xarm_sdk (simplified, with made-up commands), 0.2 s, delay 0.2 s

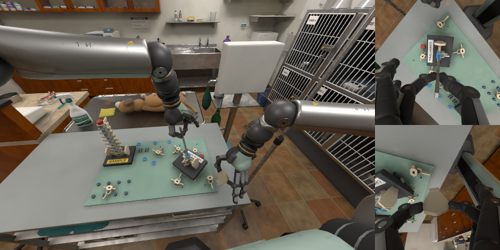R 337 -201 145, -17 40 -90, -95 -30 4, 40, tips 0 -33 130, 23 78 145, 0 25 131, -23 83 143. L 503 -60 255, -4 -18 -98, -62 77 -12, 0, tips 0 10 144, 23 -78 145, 0 -7 146, -23 -80 144. Base. Camera 139 -17 636, 73 -13 -67, -18 -98 0
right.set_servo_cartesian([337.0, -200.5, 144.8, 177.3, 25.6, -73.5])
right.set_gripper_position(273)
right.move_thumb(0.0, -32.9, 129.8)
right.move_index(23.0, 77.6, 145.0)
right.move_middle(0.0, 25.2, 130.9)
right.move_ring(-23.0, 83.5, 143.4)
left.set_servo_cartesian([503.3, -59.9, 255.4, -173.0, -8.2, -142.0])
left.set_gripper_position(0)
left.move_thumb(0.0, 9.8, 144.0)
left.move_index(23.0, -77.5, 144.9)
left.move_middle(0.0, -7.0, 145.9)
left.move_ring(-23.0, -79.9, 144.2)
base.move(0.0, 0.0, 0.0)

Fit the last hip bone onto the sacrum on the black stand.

right.set_servo_cartesian([336.5, -200.6, 144.8, 177.3, 25.6, -73.5])
right.set_gripper_position(173)
right.move_thumb(0.0, -27.9, 128.3)
right.move_index(23.0, 77.7, 144.9)
right.move_middle(0.0, 15.3, 127.0)
right.move_ring(-23.0, 88.1, 139.3)
left.set_servo_cartesian([498.0, -73.4, 262.1, -175.0, -5.1, -141.9])
left.set_gripper_position(2)
left.move_thumb(0.0, -17.1, 127.2)
left.move_index(23.0, -77.1, 145.1)
left.move_middle(0.0, 31.8, 117.3)
left.move_ring(-23.0, -77.3, 145.1)
base.move(0.0, 0.1, 0.0)
